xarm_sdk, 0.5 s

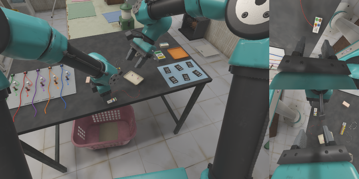R 549 -82 223, -23 55 -80, 83 54 13, 50. L 499 75 74, 1 0 -100, -94 -35 0, 51. Camera 46 -11 637, 63 -9 -77, -14 -99 0
right.set_servo_cartesian([549.3, -81.7, 222.8, 170.8, -35.4, 128.4])
right.set_gripper_position(454)
left.set_servo_cartesian([499.2, 74.7, 74.0, -179.8, -0.3, -69.8])
left.set_gripper_position(457)

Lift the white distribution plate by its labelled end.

right.set_servo_cartesian([542.1, -68.0, 218.0, 171.6, -38.4, 123.6])
left.set_servo_cartesian([495.6, 70.7, 53.4, -179.8, -0.3, -72.3])
